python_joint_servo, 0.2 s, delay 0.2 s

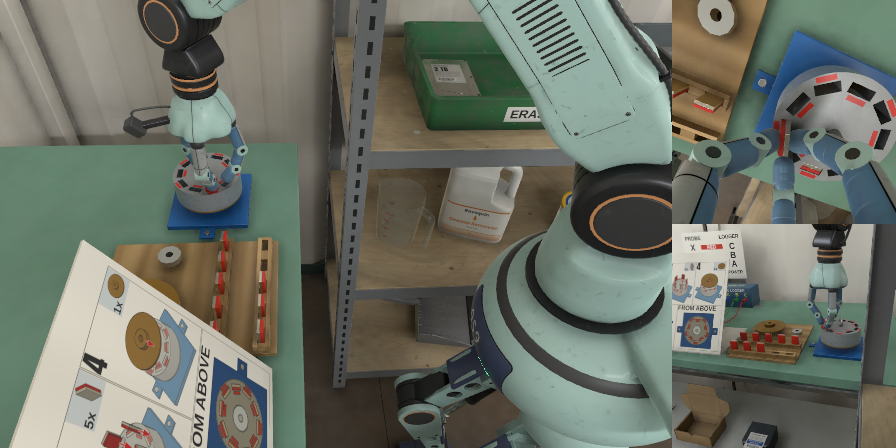R joints 26 29 93 7 52 67, 462 -223 82, -1 4 -100, -13 -99 -4, 11, tips 0 -11 147, 9 6 147, -17 9 146. Torso joints 269. Base. Camera 336 367 584, -8 -69 -72, -100 8 4
arm.servo_j([0.457, 0.512, 1.619, 0.121, 0.916, 1.169])
arm.gripper.move(0.011)
arm.move_thumb(0.000, -0.011, 0.147)
arm.move_index(0.009, 0.006, 0.147)
arm.move_middle(-0.017, 0.009, 0.146)
torso.move(0.269)
base.move(0.000, 0.000, 0.000)

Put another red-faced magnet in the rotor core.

arm.servo_j([0.456, 0.520, 1.622, 0.122, 0.903, 1.168])
arm.gripper.move(0.000)
arm.move_thumb(0.000, -0.003, 0.144)
arm.move_index(-0.001, -0.004, 0.140)
